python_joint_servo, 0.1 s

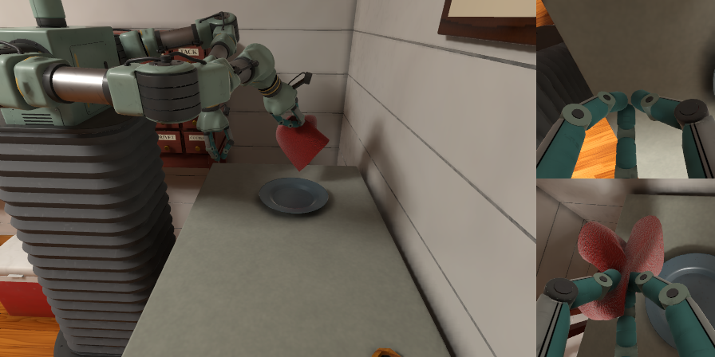R joints 89 18 -88 89 -129 62 -9, 636 67 225, 48 49 -72, -16 -76 -63, 0, tips 0 -13 147, 5 2 147, -5 4 147. L joints 103 21 -115 124 -119 81 89, 392 71 110, 8 3 -100, 98 17 8, 3, tips 0 15 147, 7 -3 148, -6 -3 148. Torso joints 417. Camera 584 -812 500, -3 88 -47, 100 4 1
right.servo_j([1.562, 0.317, -1.532, 1.555, -2.255, 1.089, -0.163])
right.gripper.move(0.000)
right.move_thumb(0.000, -0.013, 0.147)
right.move_index(0.005, 0.002, 0.147)
right.move_middle(-0.005, 0.004, 0.147)
left.servo_j([1.800, 0.361, -2.011, 2.164, -2.079, 1.420, 1.556])
left.gripper.move(0.003)
left.move_thumb(0.000, 0.015, 0.147)
left.move_index(0.007, -0.003, 0.148)
left.move_middle(-0.006, -0.003, 0.148)
torso.move(0.417)

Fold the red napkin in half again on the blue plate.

right.servo_j([1.548, 0.265, -1.521, 1.478, -2.223, 1.057, -0.209])
right.gripper.move(0.037)
right.move_thumb(0.000, 0.015, 0.128)
right.move_index(-0.028, -0.017, 0.116)
right.move_middle(0.029, -0.017, 0.115)
left.servo_j([1.806, 0.360, -2.019, 2.167, -2.073, 1.431, 1.549])
left.gripper.move(0.000)
left.move_thumb(0.000, 0.009, 0.147)
left.move_index(0.004, -0.002, 0.147)
left.move_middle(-0.003, -0.002, 0.147)
